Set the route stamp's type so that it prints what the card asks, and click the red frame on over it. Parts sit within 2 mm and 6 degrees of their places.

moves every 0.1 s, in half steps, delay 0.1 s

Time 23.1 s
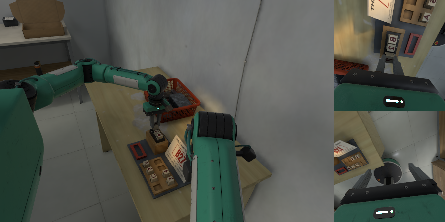C536 R527623331499600500525500403110e513585241 L495665449499600499411499454021e410617487

L498510494509500516500
L500510494509500516500
L500508496506500510500
L498504498504500506500
L500500498
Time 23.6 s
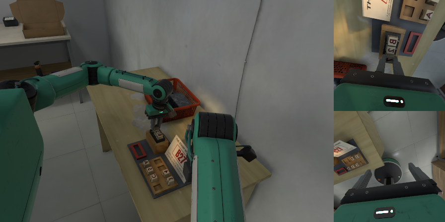C536 R528623331499600500525500403110e513585241 L495667449488599505412492454021e416619485

L502498498
L504500498500500498500
L502500498496500492500
L498502498493500484500
L498506498493500482500
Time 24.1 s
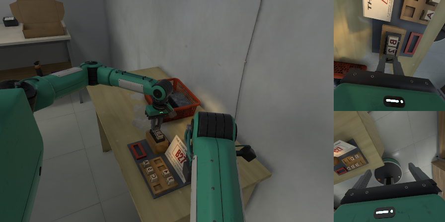C536 R527623331500600500525500403110e513585241 L495668449493600503411495454021e413619485

L498512498493500484500
L498512498
L498510498
L500504498
L500500498
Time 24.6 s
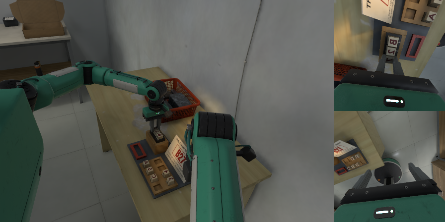C536 R528623331499600500525500403110e513585241 L495671449500600500411500454021e409620486

L500500498500500498500
hold
hold
L500500498500500500515
hold
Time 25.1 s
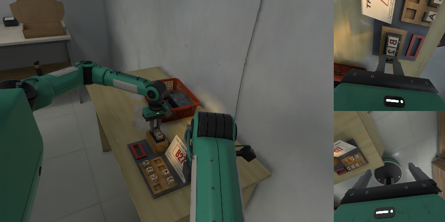C536 R527623331500600500525500403110e513585241 L495671449500600500411500454032e409620486

hold
hold
L498490498
L498472498
L483464483
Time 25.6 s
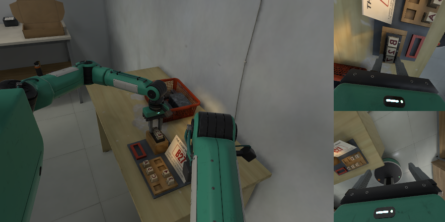C536 R528623331499600500525500403110e513585241 L495669449500600500411500454036e409619487

L456468455
L436478436
L425490427
L434514436
L458548457
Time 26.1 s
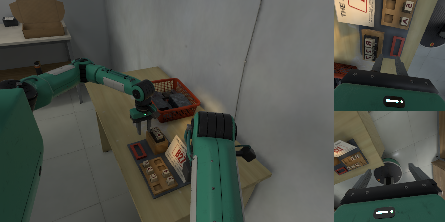C536 R527622331500600500525500403110e513585241 L480666434501600500411501454036e403618488

L479568479500500502528
L492570490e502518496
L498556496
L498540498
L498526498
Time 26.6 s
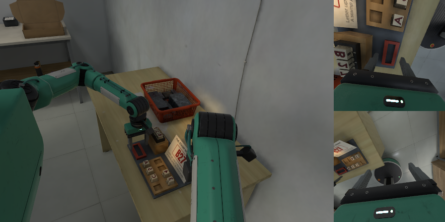C536 R528623331499600500525500403110e513585241 L478682431500600500411500454064e402623487

L498514498
hold
L500500500
hold
L498498498
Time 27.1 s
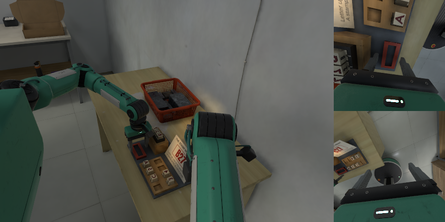C536 R527623331499600500525500403110e513585241 L478684431500600500411500454064e402624487

hold
L498504498
L498514498
L496520498
L496522500
L496518500
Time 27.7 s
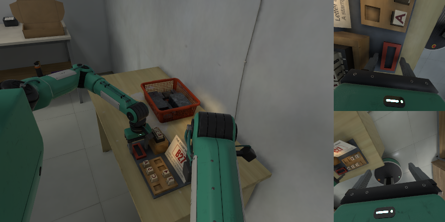C536 R528623331499600500525500403110e513585241 L477689431500600500411500454064e402625487

L498508498
hold
hold
hold
L498498500498498500460
L498498500498498500460
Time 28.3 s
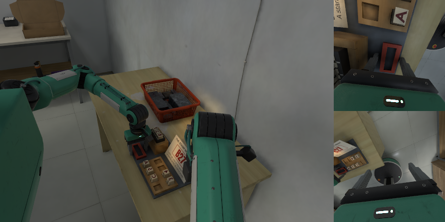C536 R527623331499600500525500403110e513585241 L477690431500600499411500454048e402625487

L498498498500500500460
L500498498502502500490
L500490498500500500490
L500476498500500498490
L498454498
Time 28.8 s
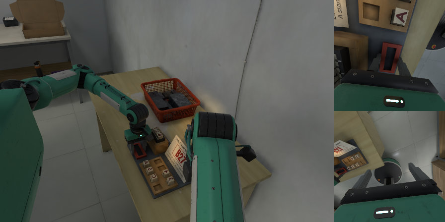C536 R528623331499600500525500403110e513585241 L477688431500600499411500454047e401625487

L498428498500500500500
L504412502
L512406508
L533422519
L559456534
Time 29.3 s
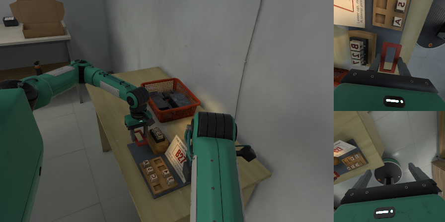C536 R527623331500600500525500403110e513585241 L480666434501600499411500454047e404619488

L575482541e548498490
L576496543
L559504534
L533510517
L512510508
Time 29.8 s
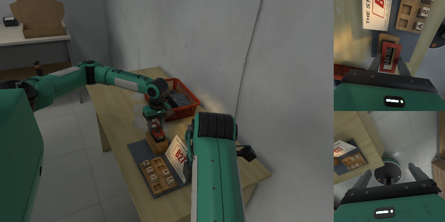C536 R528623331499600500525500403110e513585241 L497666443500600499411499454047e413619485

L504506502
L502502500
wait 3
R498498498 L498498498
hold
L498498498
hold
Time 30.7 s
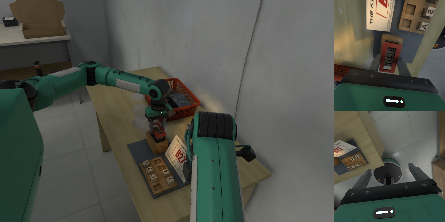C536 R528623331499600500525500403110e513585241 L498667444500600499411500454047e414620485

hold
L498504496502500490500
L498510496503500482500
L498510496502500486500
L498508498
L504506496
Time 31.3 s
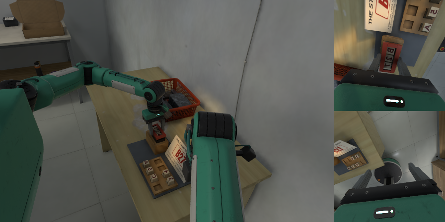C536 R527622331500600500525500403110e513585241 L498669443509600500412508454047e410620486

L506502496
L504502496500500504500
L498502498500500506500
L494502500500500504500
L490500500
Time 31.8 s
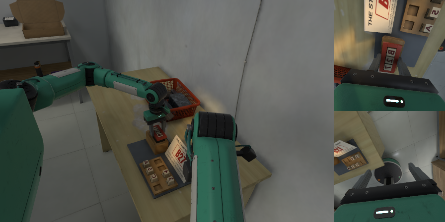C536 R528623331499600500525500403110e513585241 L498670443506600500411505454047e412621486

L492500500
L496502500
L502502498
L506502496
L506504496500500506500
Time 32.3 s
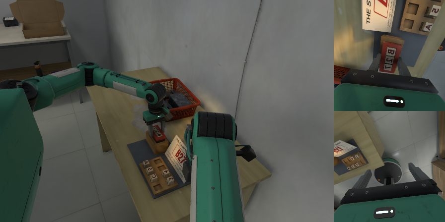C536 R527622331500600500525500403110e513585241 L498671443506600500411505454047e412621485

L500504498498500510500
L500504498498500506500
L498502498500500502500
L498500498
hold
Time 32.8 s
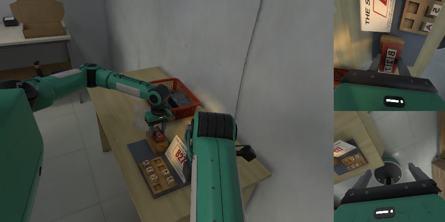C536 R527623331499600500525500403110e513585241 L498673443500600500411500454047e414622485

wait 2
L498506498
L498514498
L498518498
L498524498
L498526498
L498526498
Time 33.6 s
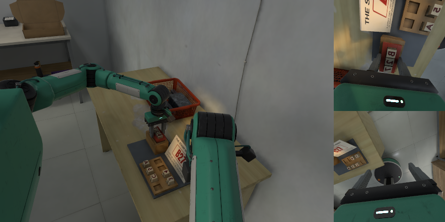C536 R527622331500600500525500403110e513585241 L498673443500600500411500454047e414622485

L498528498
L498526498
L498514498
L498504498
L498496498
L498490498
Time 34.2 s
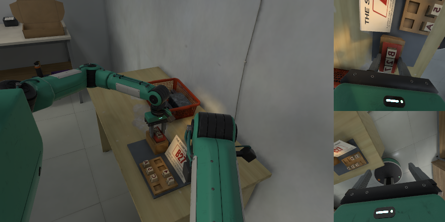C536 R528623331499600500525500403110e513585241 L498673443500600500411500454047e414622485

L498488498
hold
hold
hold
hold
L500502498
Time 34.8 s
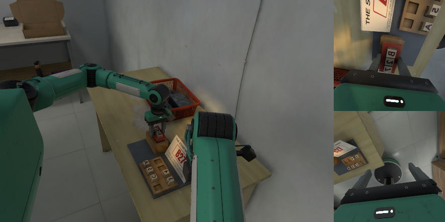C536 R528622331499600500525500403110e513585241 L498672443500600500411500454047e414622485

L500506498
L498506498
L498502498500500500523
hold
hold
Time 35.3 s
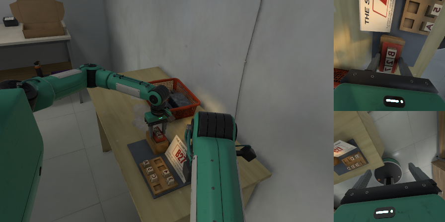C536 R528623331499600500525500403110e513585241 L498673443500600500411500454070e414622485

hold
L498496498
L500484498
L500464498
L496436496e506474504
L490414492500500500540
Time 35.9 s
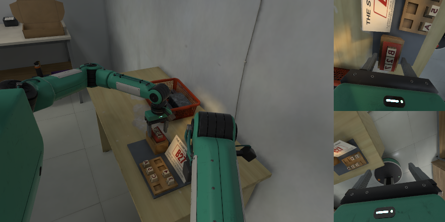C536 R528623331499600500525500403110e513585241 L498668443500600500411500454070e414619485

L478410487
L469414483
L473436485
L482458489
L490480494
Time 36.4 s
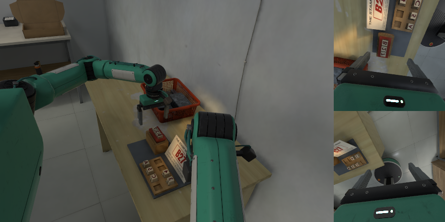C536 R527622331500600500525500403110e513585241 L492647440500600500411500454110e413613487

L496494496
hold
hold
hold
hold
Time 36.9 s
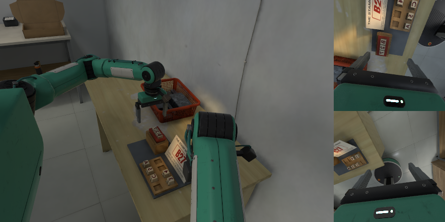C536 R528623331499600500525500403110e513585241 L491646439500600500411500454110e413613487

hold
hold
hold
hold
hold
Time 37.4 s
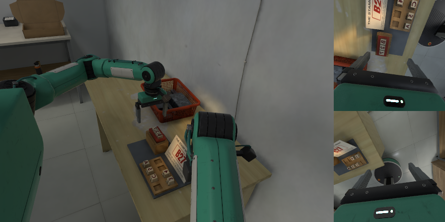C536 R527623331499600500525500403110e513585241 L491646440500600500411500454110e413613487

done
